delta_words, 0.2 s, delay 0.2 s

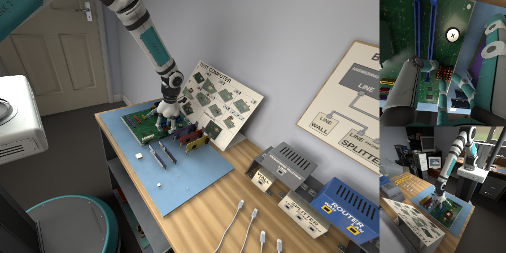R -17 539 643, 1 100 0, -10 0 -100, 39, tips 0 -27 146, 109 -36 132, 16 22 146, -16 22 146, -108 -35 134. Base. Camera 581, 11 62 77, 99 -17 0

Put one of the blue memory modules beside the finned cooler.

R up 30 near 1 tipaway 0 close 17t500507500i504499497m496495500r504494500l495498496 B500500500
